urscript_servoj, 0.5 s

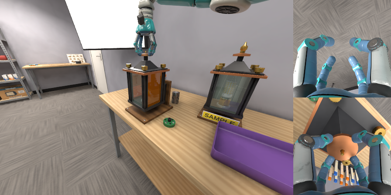R joints 89 50 -64 60 91 -102 26, 585 -307 1076, 0 0 -100, 100 4 0, 47, tips 0 -30 122, 31 0 122, 0 31 122, -30 0 122. L joints 73 98 -43 139 -61 96 -91, 272 332 1095, 0 2 -100, -90 -44 -1, 41, tips 0 27 123, 27 0 123, 0 -27 123, -27 0 123. Torso joints 448. Base. Head -31 24. Camera 155 -48 1075, 78 -48 -41, -52 -85 0
servoj([1.5510, 0.8749, -1.1186, 1.0411, 1.5926, -1.7835, 0.4582]) # right
rq_move(159) # right
set_thumb([0.000, -0.030, 0.122]) # right
set_index([0.031, 0.000, 0.122]) # right
set_middle([0.000, 0.031, 0.122]) # right
set_ring([-0.030, 0.000, 0.122]) # right
servoj([1.2734, 1.7183, -0.7542, 2.4240, -1.0732, 1.6782, -1.5935]) # left
rq_move(173) # left
set_thumb([0.000, 0.027, 0.123]) # left
set_index([0.027, 0.000, 0.123]) # left
set_middle([0.000, -0.027, 0.123]) # left
set_ring([-0.027, 0.000, 0.123]) # left
set_torso([0.448])
set_base([0.000, 0.000, 0.0000])
set_head([-0.5487, 0.4217])

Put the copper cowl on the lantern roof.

servoj([1.5503, 0.8752, -1.1189, 1.0422, 1.5927, -1.7832, 0.4588]) # right
rq_move(139) # right
set_thumb([0.000, -0.035, 0.123]) # right
set_index([0.035, 0.000, 0.123]) # right
set_middle([0.000, 0.035, 0.123]) # right
set_ring([-0.034, 0.000, 0.123]) # right
rq_move(172) # left
set_middle([0.000, -0.028, 0.124]) # left
